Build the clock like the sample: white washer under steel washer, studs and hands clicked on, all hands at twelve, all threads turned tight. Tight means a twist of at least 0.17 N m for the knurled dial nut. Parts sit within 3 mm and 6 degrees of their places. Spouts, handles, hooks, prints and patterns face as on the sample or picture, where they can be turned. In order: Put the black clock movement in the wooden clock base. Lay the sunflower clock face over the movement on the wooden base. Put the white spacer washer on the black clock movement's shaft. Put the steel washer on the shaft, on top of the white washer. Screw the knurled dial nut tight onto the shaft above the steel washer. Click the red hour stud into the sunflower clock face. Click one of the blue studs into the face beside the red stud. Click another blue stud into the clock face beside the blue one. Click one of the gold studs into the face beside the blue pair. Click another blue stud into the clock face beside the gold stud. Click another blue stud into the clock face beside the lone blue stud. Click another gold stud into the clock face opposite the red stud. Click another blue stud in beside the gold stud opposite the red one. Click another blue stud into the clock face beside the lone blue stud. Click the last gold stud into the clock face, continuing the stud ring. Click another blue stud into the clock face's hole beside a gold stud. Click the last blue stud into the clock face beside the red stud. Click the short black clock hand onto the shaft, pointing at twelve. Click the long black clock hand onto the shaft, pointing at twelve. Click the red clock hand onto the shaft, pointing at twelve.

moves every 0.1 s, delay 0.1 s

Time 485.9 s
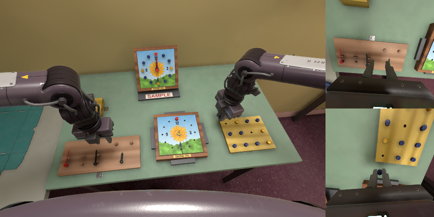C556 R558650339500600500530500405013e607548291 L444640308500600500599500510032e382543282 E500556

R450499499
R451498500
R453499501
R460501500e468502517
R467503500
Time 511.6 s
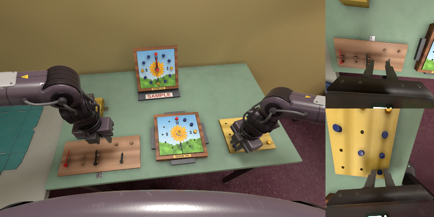C556 R574662311500600500530500405024e622552271 L444640309500600500599500510032e382542282 E500556

R500500499500500500500
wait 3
R500499499
hold
hold
R499487499
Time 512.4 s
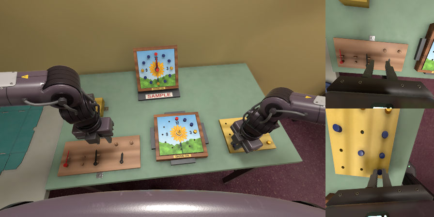C556 R574662311500600500531500405013e622552270 L444640309500600500599500510032e382542282 E500556

R496476500
R483473501
R468476503
R456485505e478495538
R448494506e470496545
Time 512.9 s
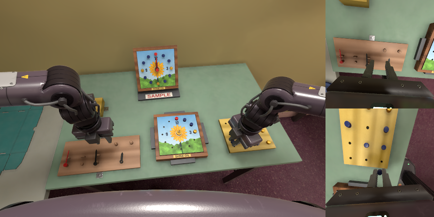C556 R566651312500600500530500405013e620550273 L444640309500600500599500510032e381542282 E500556

R445498507e465501545
R447499505e463503540
R453500503e464503533
R462503503
R476508502
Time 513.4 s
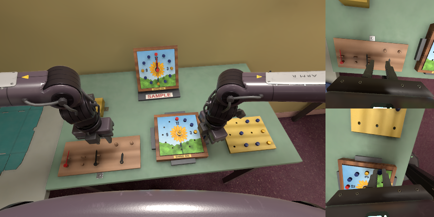C556 R537650316500600500531500405013e599550298 L444640308500600500599500510032e382542282 E500556

R490512501
R498509500
R500503499
hold
hold
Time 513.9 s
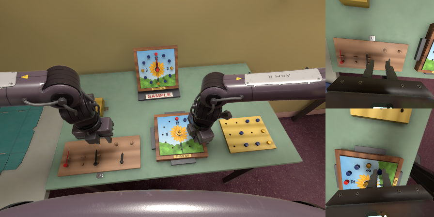C556 R532654316500600500530500405013e596553300 L444640308500600500599500510032e382542282 E500556

hold
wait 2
R502499499
hold
R501500499
hold
